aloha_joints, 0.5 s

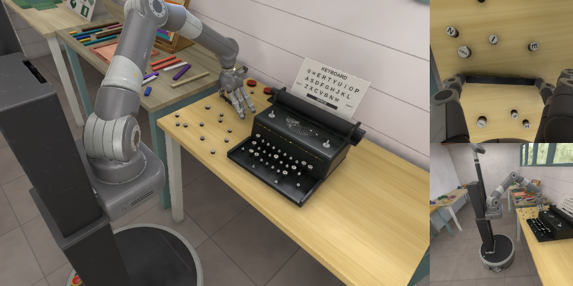R joints -43 54 -38 85 22 50 82, 713 185 22, 20 -5 -98, -16 -99 2, 151, tips 0 -90 175, 30 121 160, 0 84 178, -30 121 160. Torso joints 684. Base. Camera -137 -575 784, 52 53 -67, 74 -67 5
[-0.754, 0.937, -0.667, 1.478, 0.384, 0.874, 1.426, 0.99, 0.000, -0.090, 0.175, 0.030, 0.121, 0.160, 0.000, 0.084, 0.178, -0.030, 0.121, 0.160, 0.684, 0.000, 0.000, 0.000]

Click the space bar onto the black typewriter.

[-0.757, 0.941, -0.671, 1.475, 0.378, 0.878, 1.430, 0.86, 0.000, -0.079, 0.179, 0.030, 0.115, 0.166, 0.000, 0.069, 0.182, -0.030, 0.115, 0.166, 0.684, 0.000, 0.000, 0.000]
